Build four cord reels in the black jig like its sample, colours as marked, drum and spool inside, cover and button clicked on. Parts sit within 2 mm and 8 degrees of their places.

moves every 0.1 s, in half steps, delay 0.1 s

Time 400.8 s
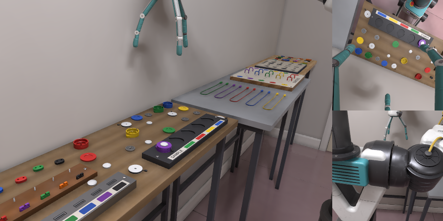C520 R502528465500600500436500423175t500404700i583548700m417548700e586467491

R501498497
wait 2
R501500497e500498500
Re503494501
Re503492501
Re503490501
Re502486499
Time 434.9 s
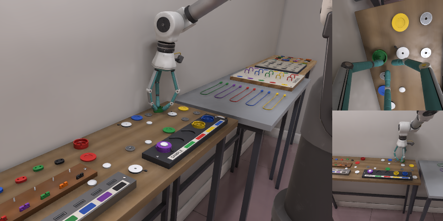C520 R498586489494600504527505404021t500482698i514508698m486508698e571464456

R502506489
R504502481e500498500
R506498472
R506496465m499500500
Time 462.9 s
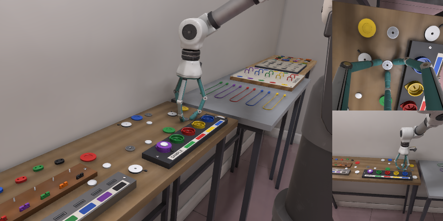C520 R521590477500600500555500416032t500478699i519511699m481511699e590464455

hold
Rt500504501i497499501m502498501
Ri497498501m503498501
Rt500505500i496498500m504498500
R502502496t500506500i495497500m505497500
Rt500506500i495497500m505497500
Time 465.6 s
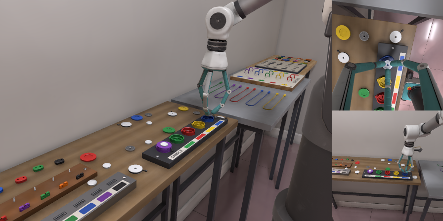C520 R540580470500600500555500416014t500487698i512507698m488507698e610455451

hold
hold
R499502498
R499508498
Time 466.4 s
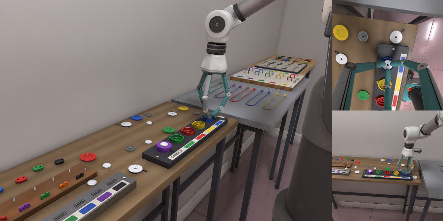C520 R540583470500600500555500416014t500487698i512507698m488507698e609456452

hold
hold
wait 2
Rt500511496i486491494m514491494
Rt500504498i493495497m507496497
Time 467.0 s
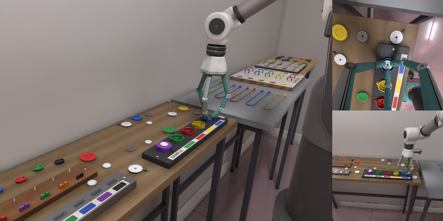C520 R540584470500600500555500416014t500487698i512507698m488507698e608456452

Rt500497500i501500500m499500500
Rt500495501i504502501m496502501
R501492497t500494502i505502501m495503501
R501480497
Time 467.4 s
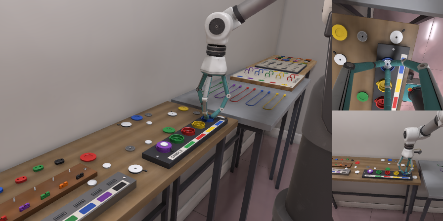C520 R540584470500600500555500416017t500485698i513507698m487507698e608456452

R495468510i503502501m496502501
R490458535m499500501
R480460568
R472472597t500501500i499500500
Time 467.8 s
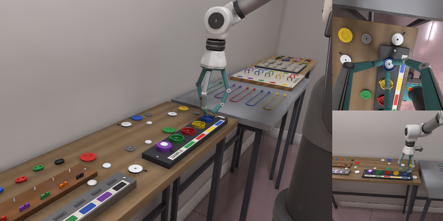C520 R539579474500600500555500416026t500481700i517510699m483510700e609455452

R469492606m501500500e446514516
R472510599
R480520572
R490522540
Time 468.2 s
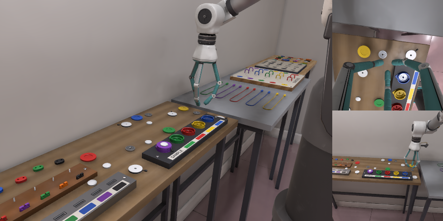C520 R534579490500600499555500416024t500482700i516509699m484509700e602457454

R497518514
hold
hold
hold
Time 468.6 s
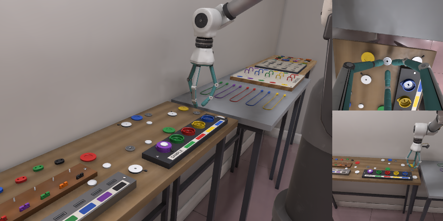C520 R533582494500600500555500416024t500482700i516509699m484509700e598459455

hold
R500502496t500497500i502501500m498501500
R500506496t500495500i505502500m496502500
R500518496i504502500
R501526497
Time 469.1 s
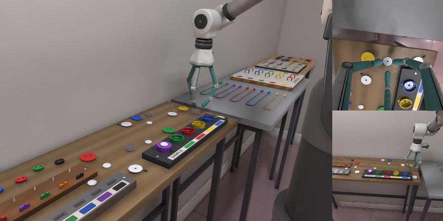C520 R533583494500600500555500416031t500478700i519511699m481511700e597460455

R502532496
R502530496
R500524496
R501516497
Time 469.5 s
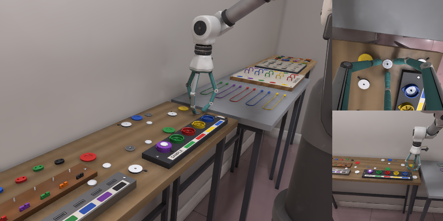C520 R533588494500600500555500416033t500477700i520511699m480511700e595462455

hold
hold
Rm499500500
Rt500499500
hold
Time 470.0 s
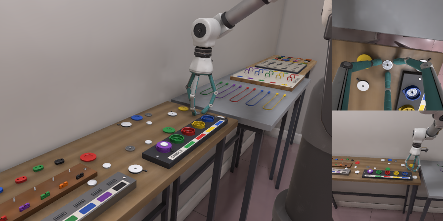C520 R533590494500600500555500416033t500477699i520512699m480512699e594463455

hold
Rt500505500i497498500m503497500
hold
Rt500505500i496498500m504498500
Rt500505500i497498500m504498500
Rt500505500i497498500
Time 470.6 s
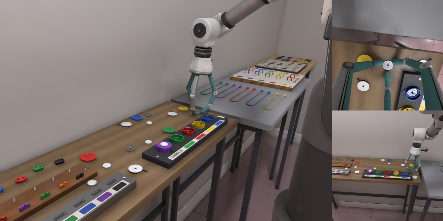C520 R533590494500600500555500416026t500481699i517510699m483510699e594463455

Rt500505500i497498500m503498500
Rt500503499i496497499m504497499
Rt500507497i491495497m508495497
R502500496m508495497
R502496496t500507498i491495497m509495497
R502490496i492495498
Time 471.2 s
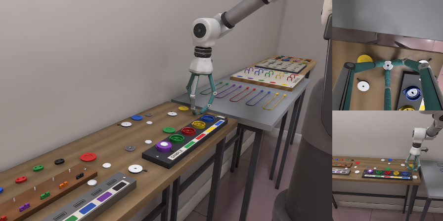C520 R533590494500600500555500416019t500485698i515509699m486508699e594463455

R502484496t500505499i493496498m507496498
R502472496t500506498i492495497m508495497
R501456494t500508498i491494497m509494497
R499446479t500509497i489493496m511494496
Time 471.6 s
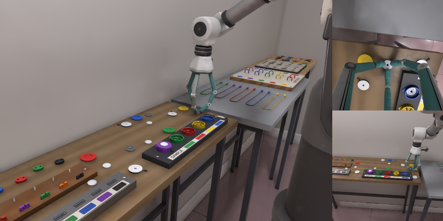C520 R533588494500600500555500416014t500487698i512507698m489507698e595462455

R497438452t500510497i488493495m512493495
R495444420t500511496i486492494m514492494
R492462388t500512496i485491494m515491494
R490480371t500513495i484490493m516490493
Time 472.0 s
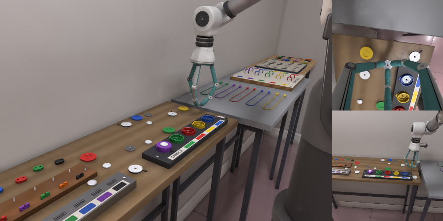C520 R533579488500600500555501416014t500487698i512508698m489507698e601458454

R492492362
R491500368
R493506383
R496512412
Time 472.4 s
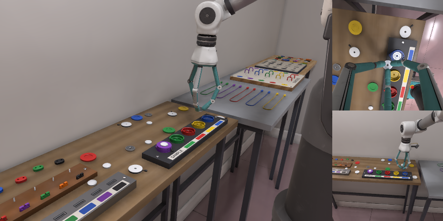C520 R531577467500600501555501416014t500487698i512508698m489507698e605456453

R497518447e489506502
R498516475e488502503
R501510490
hold
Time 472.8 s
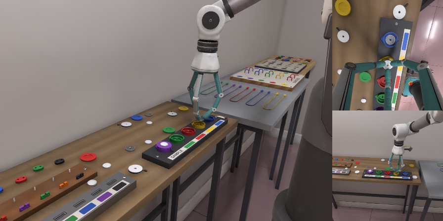C520 R531580457500600501555500416014t500487698i512508698m489507698e604457453

hold
hold
R499502498
R497508499
R499512498
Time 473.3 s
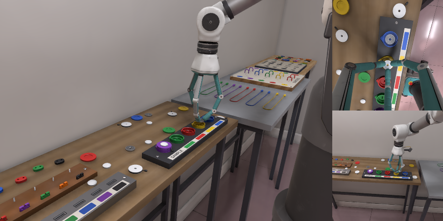C520 R531581456500600500555500416014t500487698i512508698m489507698e604457453

R499514498
R501512497
R501508497
R501504497
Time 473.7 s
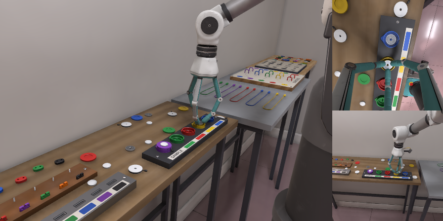C520 R530583457500600500555500416014t500487698i512508698m489507698e602458454

hold
hold
hold
Rt500512496
Rt500508498i489493496m511493496
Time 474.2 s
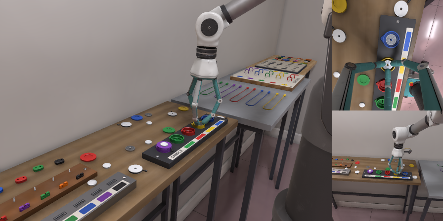C520 R531584457500600500555500416014t500487698i512508698m489507698e602458454

Rt500501500i497498499m502498499
Rt500495501i503501501m496502501
Rt500494501i504502501m495502501
Ri505502501m495503501
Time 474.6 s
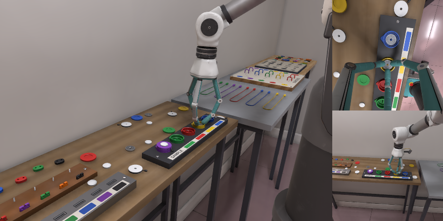C520 R531584457500600500555500416016t500486699i512507699m488507698e602458454

R501496497t500495501m495503501
R501488497500502500500t500495501i505502501
R496476500500504500500t500495502i504503502m496503502
R477464512501516502500t500495502m496502502
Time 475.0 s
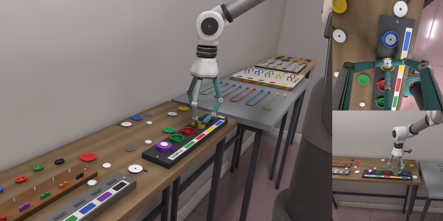C520 R531583457500600500554500416025t500481699i517509699m484509699e602458454

R453456526501526502500t500501500i499500500m500499500
R422464546502540503500m502499499
R399478561502548503500i498499499
R384490571502552503500
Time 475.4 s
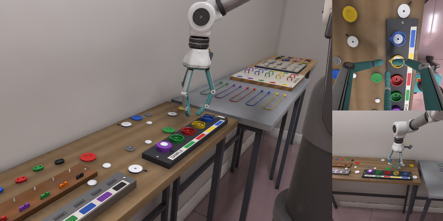C520 R522577462499600501540501408026t500481700i517510700m483510700e600457454

R380496576502554503500
R377496575500556504500e390526507
R382498572502554506500
R397506562502548506500
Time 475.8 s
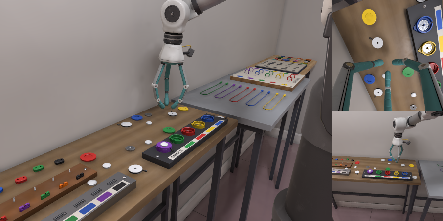C520 R502577475497600501510502401025t500481700i516510700m483510699e584462457

R420518549503540505500
R450524530502526503500
R475524514
R492514503
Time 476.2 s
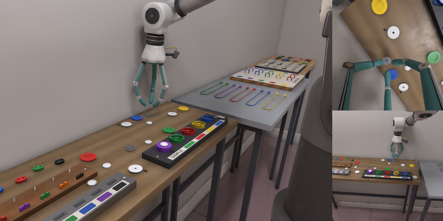C520 R490580483496600502489502401025t500481700i516510700m483510699e569466456

hold
hold
hold
hold
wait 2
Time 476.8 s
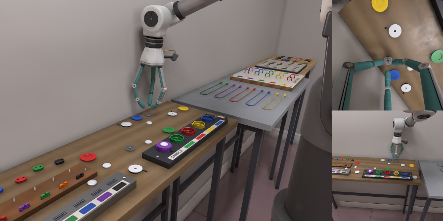C520 R489582483495600503488502401025t500481700i516510700m483510699e567467455

R502496496
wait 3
R501502497t500498500i502501500m498501500
R501506497t500496500i504502500m496502500
R502516496
R502524496
